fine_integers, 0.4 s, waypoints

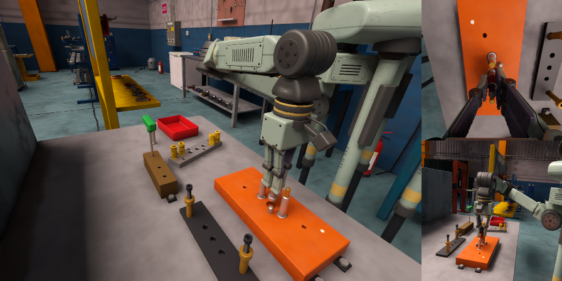R 388 378 99, 0 1 -100, 81 58 0, 12. Base. Camera 497 738 364, 8 -89 -45, -99 -10 3
38750,37827,9935,-14349,-27901,-63,1157,0,0,0

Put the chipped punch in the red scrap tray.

39057,37308,16754,-14361,-27908,-54,21,1,-7,-2
